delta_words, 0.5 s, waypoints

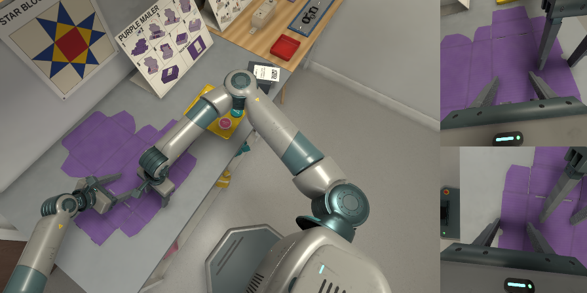R -224 895 195, -19 97 -17, -77 -4 64, 76. L -341 892 245, 37 79 49, 80 0 -60, 84. Base. Camera 911, 1 91 41, 100 -1 0

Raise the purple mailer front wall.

R left 6 up 13 away 1 tipaway 2 ccw 5 tipleft 6 close 2 L right 2 down 12 near 1 tipnear 1 open 1 B500500500
